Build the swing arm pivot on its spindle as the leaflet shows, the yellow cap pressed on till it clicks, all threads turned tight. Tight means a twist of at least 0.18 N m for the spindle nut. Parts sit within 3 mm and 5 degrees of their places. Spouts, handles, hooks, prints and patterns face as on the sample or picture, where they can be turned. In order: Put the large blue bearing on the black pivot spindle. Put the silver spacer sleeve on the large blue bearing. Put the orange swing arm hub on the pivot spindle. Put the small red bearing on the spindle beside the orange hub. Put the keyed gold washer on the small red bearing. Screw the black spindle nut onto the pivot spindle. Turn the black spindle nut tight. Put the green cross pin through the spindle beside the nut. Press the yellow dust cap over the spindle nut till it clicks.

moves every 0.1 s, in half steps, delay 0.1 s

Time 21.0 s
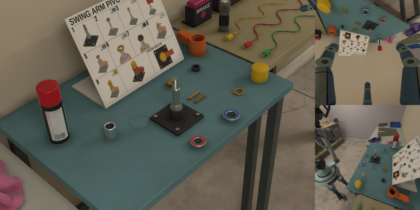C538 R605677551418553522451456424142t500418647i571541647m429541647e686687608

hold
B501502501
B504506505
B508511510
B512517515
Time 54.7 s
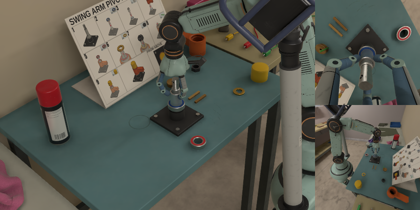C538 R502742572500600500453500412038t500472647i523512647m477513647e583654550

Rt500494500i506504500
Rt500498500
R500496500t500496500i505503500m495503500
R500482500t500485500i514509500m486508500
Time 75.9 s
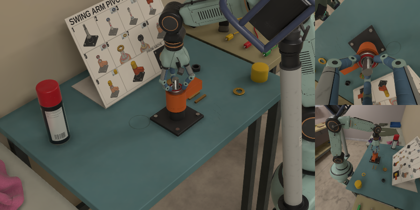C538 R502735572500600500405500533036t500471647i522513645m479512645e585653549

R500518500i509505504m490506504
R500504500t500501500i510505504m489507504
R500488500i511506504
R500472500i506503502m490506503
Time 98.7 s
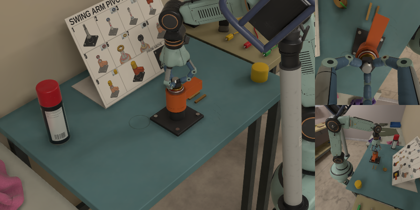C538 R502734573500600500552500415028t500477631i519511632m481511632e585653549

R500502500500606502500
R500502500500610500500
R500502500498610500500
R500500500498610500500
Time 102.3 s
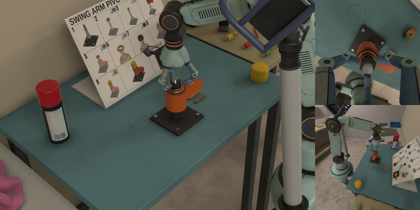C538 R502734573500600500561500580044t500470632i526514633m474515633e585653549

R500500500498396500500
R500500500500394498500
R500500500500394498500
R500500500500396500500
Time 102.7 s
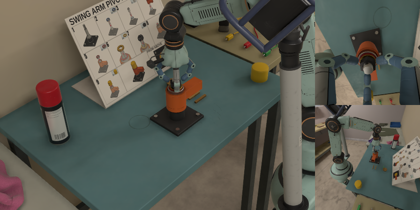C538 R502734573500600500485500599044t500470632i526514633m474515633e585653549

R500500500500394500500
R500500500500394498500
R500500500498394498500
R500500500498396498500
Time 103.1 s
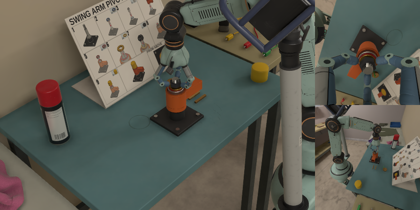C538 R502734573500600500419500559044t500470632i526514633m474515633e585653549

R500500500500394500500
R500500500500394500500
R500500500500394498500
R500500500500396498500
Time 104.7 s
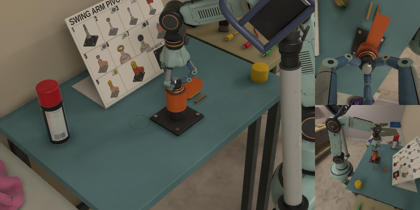C538 R502734573500600500557500418031t500476633i520512633m480512633e585653549

Rt500506497i491495494m509495494
Rt500510495i486492490m514492490
R500500500500516500500
R500498500500558500500
R500498500500594500500
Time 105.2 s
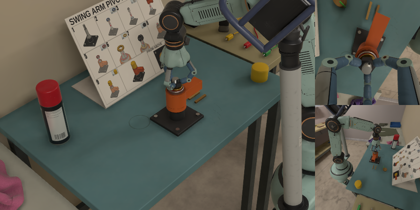C538 R502734572500600500552500415028t500476631i519511632m481511632e586653549

R500498500500608500500
R500498500500612500500
R500500500500610500500
R502498500500610500500
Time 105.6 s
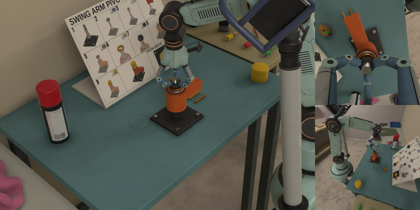C538 R502734572500600500479500402028t500476631i519511632m481511632e585653549

R502498500500610500500
R502500500500608502500
R502498500502608502500
R502498500500610500500
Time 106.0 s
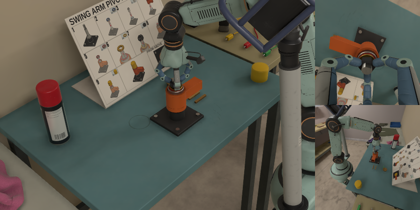C538 R502734573500600500414500450028t500477631i518511632m481511632e585653549

R502500500500610500500
R502500500500612502500
R502498500500610502500
R502498498500610502500
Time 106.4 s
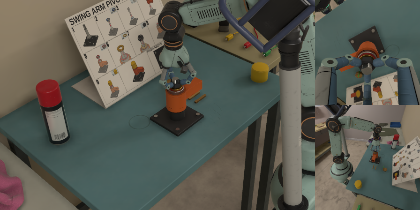C538 R502734573500600500408500539028t500477631i519511632m481511632e585653549

R502498498500610500500
R502498498500610500500
R502498498502612502500
R502498498502610502500
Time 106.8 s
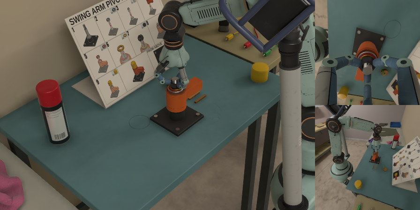C538 R502735573500600499458501591028t500477631i519511632m481511632e585653549

R502498498500608502500
R502498498500608500500
R500498496502610500500
R500500496502612500500
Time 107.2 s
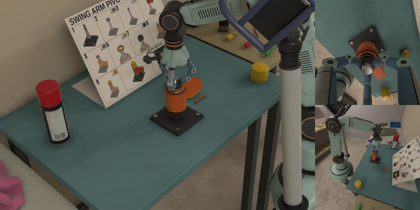C538 R502735573500600499538500593028t500477631i519511632m481511632e585653549

R500498498502612502500
R500498498500602502500
R500498498500588500500
R500498498500562500500t500505497i492496495m509496495
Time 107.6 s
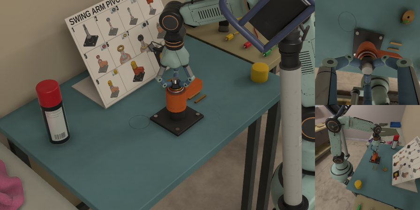C538 R502735573500600500593500536028t500477631i519511632m481511632e585653549

R498498498502530500500t500501499i498499499m502499499
Rt500498500i501501500m498501500
Rt500496500i502502500m496501500
R500500500500500500500t500493501i505503500m494503500
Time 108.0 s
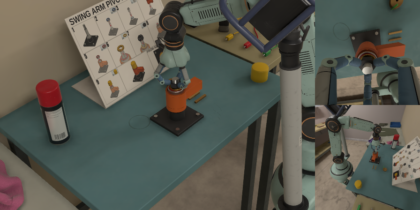C538 R502734573500600500600500508031t500476631i520512633m481512633e585653549

Rt500496501i506503500m494503500
Ri504502500m496502500
hold
hold
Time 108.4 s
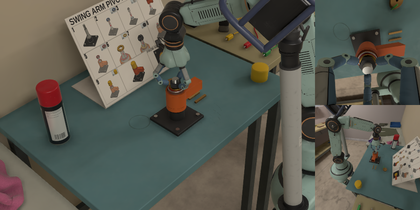C538 R502734573500600500600500508043t500470632i526515633m474515633e585653549

R500500500500498500500
R500500500500494500500
R500500500500492500500
R500500500500476500500
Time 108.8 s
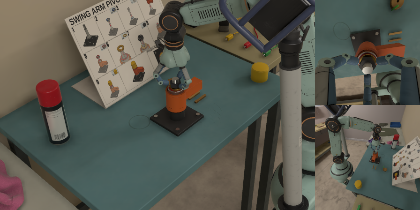C538 R502734573500600500599500511044t500470632i526515633m474515633e585653549

R500500500498438500500
R500500500498408498500
R500500500500396498500
R500500500500394500500
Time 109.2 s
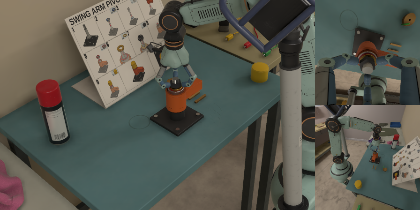C538 R502734573500600500582500558044t500470632i526515633m474515633e585653549

R500500500500394500500
R500500500500396500500
R500500500500394498500
R500500500500394498500
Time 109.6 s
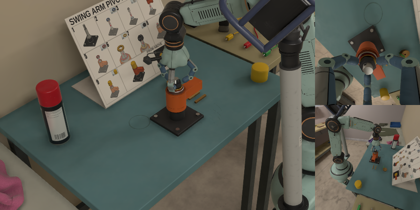C538 R502734573500600500515500599044t500470632i526515633m474515633e585653549

R500500500498396498500
R500500500498394500500
R500500500500394500500
R500500500500394500500
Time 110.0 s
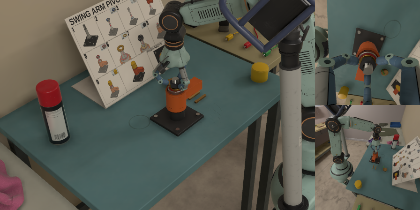C538 R502734573500600500440500580044t500470632i526515633m474515633e585653549

R500500500500396498500
R500500500500396498500
R500500500500396498500
R500500500498396498500
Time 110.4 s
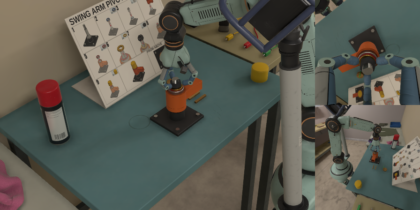C538 R502734573500600500401500513044t500470632i526515633m474515633e585653549

R500500500498396500500
R500500500500394500500
R500500500500394500500
R500500500500396498500
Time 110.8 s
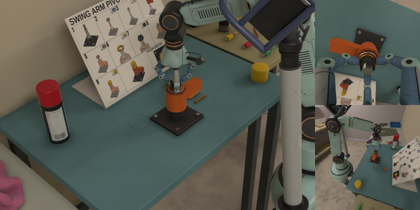C538 R502734572500600500428500431044t500470632i526515633m474515633e585653549

R500500500500396498500
R500500500500394500500
R500500500500394500500
R500500500500396500500t500502500i496497500m504497500
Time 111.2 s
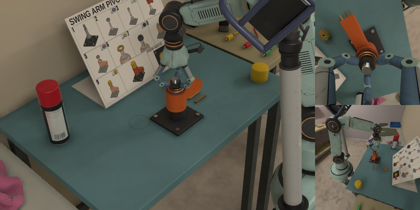C538 R502734573500600500489500401044t500470632i526515633m474515633e585653549

R500500500500394498500
R500500500500410498500t500506500i496497500m504498500
R500500500500450500500i495498500m505498500
Rt500504500i495498500m504498500
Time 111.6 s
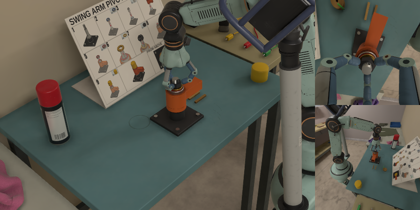C538 R502734573500600500555500416034t500475632i522512633m478513633e585653549

Rt500498500i495498500m504497500
Rt500500499i498499498m502499498
Rt500505497i493496495m508496495
Rt500509495i488493491m513493491
R498500500500518500500t500510495i486492491m514492491
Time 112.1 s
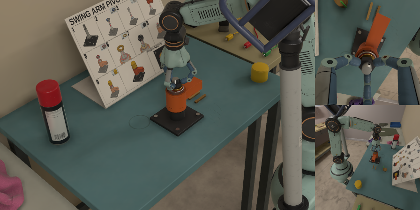C538 R502734573500600500557500418030t500476632i519511632m480511632e585653549

R500498500500560500500
R500498500500594500500t500508496
R500498500500608502500
R500498500500610502500
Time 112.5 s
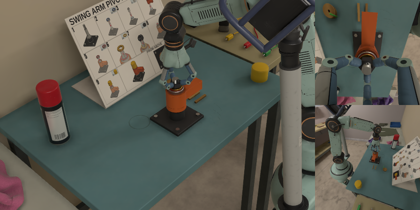C538 R502735572500600500520500402028t500477632i519511632m481511632e585653549

R500500502500610500500
R500500502500610500500
R500498500500610502500
R500498500500610502500
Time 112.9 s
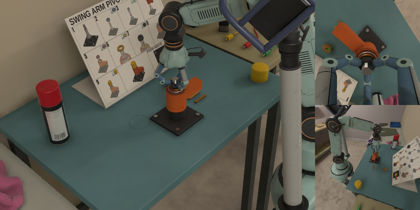C538 R502735572500600500442500419028t500477632i519511632m481511632e585653549

R502500500500610500500
R502500500500610500500
R502500500500610502500
R502498500500608502500
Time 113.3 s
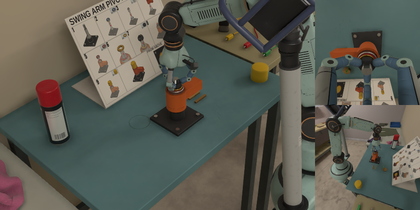C538 R502735573500600500401500489028t500477631i518511632m481511632e585653549

R502498500500610500500
R502500500500610500500
R502500500502610502500
R502498498502610502500
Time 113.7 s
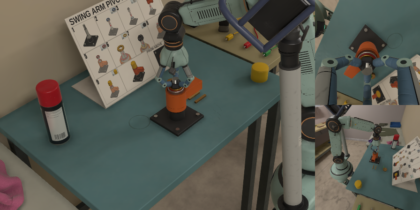C538 R502735573500600500432500573028t500477631i519511632m481511632e585653549

R502498498500608500500
R502500498500610500500
R502500498502610502500
R502498498502610502500
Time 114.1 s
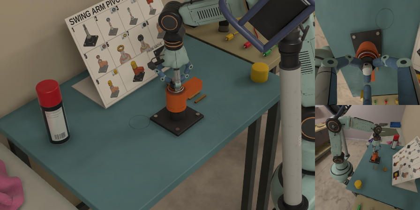C538 R502735573500600500498500600028t500477631i519511632m481511632e585653549

R500498498500610500500
R500500498500594500500
R500498498502554500500
R500498498502518500500t500505497i491496495m509496495
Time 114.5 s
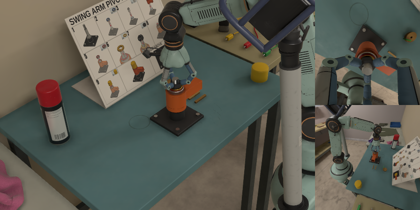C538 R502735573500600500569500572028t500477631i519511632m481511632e585653549

R500500498500504500500t500501499i498499499m502499499
Rt500498500i501501500m499501500
Rt500496500i503502500m497501500
Rt500493501i506503500m494503500
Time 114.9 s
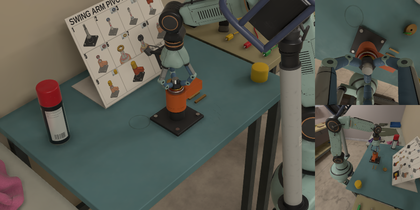C538 R502735573500600500575500566031t500476631i520512633m480512632e585653549

Rt500495501i506503500m493503500
Ri504502500m496502500
hold
R500500500500498500500
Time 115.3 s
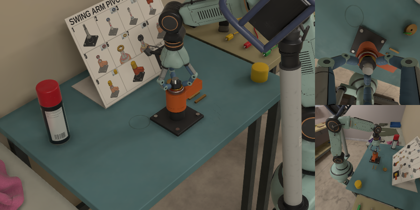C538 R502735573500600500575500566044t500470632i526515633m474515633e585653549

R500500500500496500500
R500500500500494500500
R500500500500492500500
R500500500500476500500
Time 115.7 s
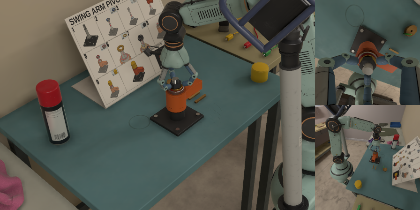C538 R502735573500600500573500568044t500470632i526515633m474515632e585653549

R500500500500436500500
R500500500500404500500
R500500500500394500500
R500500500498390498500
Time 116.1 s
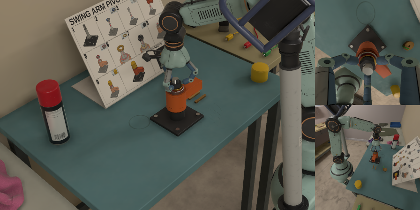C538 R502735573500600500538500593044t500470632i526515633m474515632e585653549

R500500500498392498500
R500500500500392500500
R500498500500390500500
R500500500500390498500
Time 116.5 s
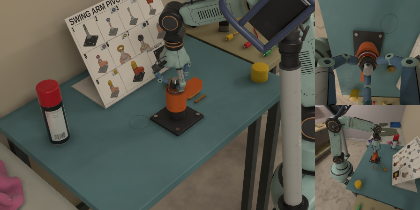C538 R502735573500600500458500591044t500470632i526515633m474515632e585653549

R500502500500390498500
R500500500500390498500
R500498500498390500500
R500500500498392500500
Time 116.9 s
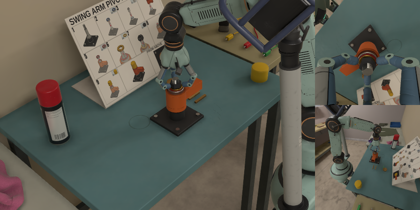C538 R502735573500600500405500530044t500470632i526515633m474515632e585653549

R500500500500392500500
R500500500500392498500
R500500500500390498500
R500500500500392500500
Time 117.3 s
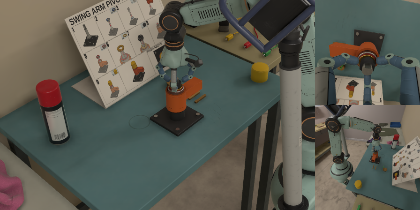C538 R502735573500600500413500450044t500470632i526515633m474515632e585653549

R500500500500390500500
R500500500500390500500t500503500i496498500m504498500
R500500500500390498500
R500500500500408498500t500506500i496498500m504498500
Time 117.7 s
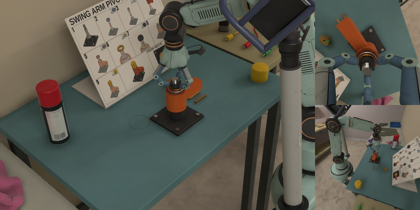C538 R502735573500600500478500402043t500470632i526515633m475514632e585653549

R500500500500452500500t500505500i496497500m504498500
R500500500500486500500t500504500i496497500m504498500
Rt500498500i496498500m504498500
Rt500499499i499500499m501499499
